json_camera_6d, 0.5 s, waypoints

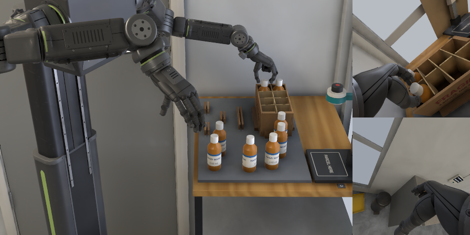R 12 1 1164, 3 87 50, 82 26 -51, 81, tips 13 -10 103, 18 89 104, 3 90 105, -11 90 102, -24 88 86. L 334 -141 2061, 6 88 47, -100 4 4, 34, tips 12 -16 104, 20 -62 105, 5 -62 105, -9 -34 52, -18 -33 49. Base. Camera 1044, -3 -87 -49
{"right": {"position": [0.012, 0.001, 1.164], "rotation": [0.572, -0.421, 0.704, 0.820, 0.264, -0.509], "gripper": 0.081, "thumb": [0.013, -0.010, 0.103], "index": [0.018, 0.089, 0.104], "middle": [0.003, 0.090, 0.105], "ring": [-0.011, 0.090, 0.102], "little": [-0.024, 0.088, 0.086]}, "left": {"position": [0.334, -0.141, 2.061], "rotation": [-0.017, 0.476, -0.879, -0.998, 0.042, 0.042], "gripper": 0.034, "thumb": [0.012, -0.016, 0.104], "index": [0.020, -0.062, 0.105], "middle": [0.005, -0.062, 0.105], "ring": [-0.009, -0.034, 0.052], "little": [-0.018, -0.033, 0.049]}, "base": [0.000, 0.000, 0.000]}

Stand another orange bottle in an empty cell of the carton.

{"right": {"position": [0.012, 0.001, 1.164], "rotation": [0.572, -0.422, 0.703, 0.819, 0.263, -0.509], "gripper": 0.081, "thumb": [0.013, -0.010, 0.103], "index": [0.018, 0.089, 0.104], "middle": [0.003, 0.090, 0.105], "ring": [-0.011, 0.090, 0.102], "little": [-0.024, 0.088, 0.086]}, "left": {"position": [0.282, -0.144, 1.967], "rotation": [-0.150, 0.479, -0.865, -0.987, -0.022, 0.159], "gripper": 0.033, "thumb": [0.012, -0.015, 0.104], "index": [0.021, -0.063, 0.105], "middle": [0.005, -0.062, 0.105], "ring": [-0.009, -0.034, 0.055], "little": [-0.017, -0.033, 0.049]}, "base": [0.000, 0.000, -0.001]}
